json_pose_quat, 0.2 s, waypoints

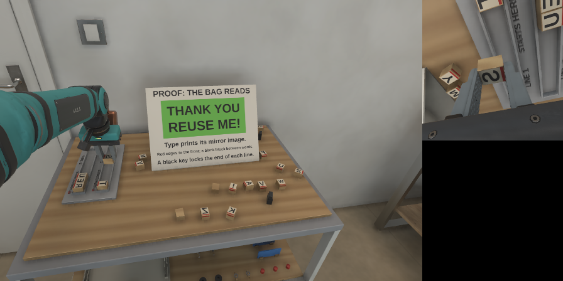R 737 31 103, 18 -1 -98, -2 100 -1, 29. Camera 47 -225 631, 82 -11 -56, -9 -99 5
{"arm": {"position": [0.737, 0.031, 0.103], "rotation": [0.088, -0.009, 0.996, -0.004], "gripper": 0.029}}

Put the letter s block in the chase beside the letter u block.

{"arm": {"position": [0.734, 0.107, 0.086], "rotation": [0.088, -0.043, 0.995, 0.003], "gripper": 0.020}}
